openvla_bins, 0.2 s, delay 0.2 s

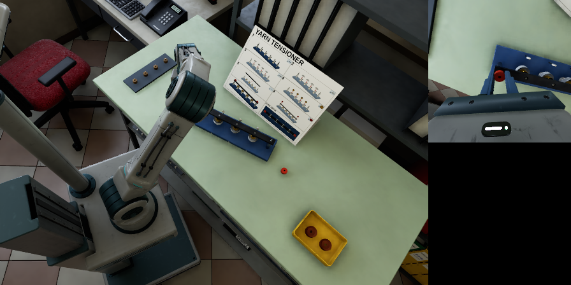R -110 -191 1140, -8 46 89, 99 16 0, 23. Base. Camera 1040, 7 -45 -89

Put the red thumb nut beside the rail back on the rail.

128 128 129 128 128 128 41 128 128 128
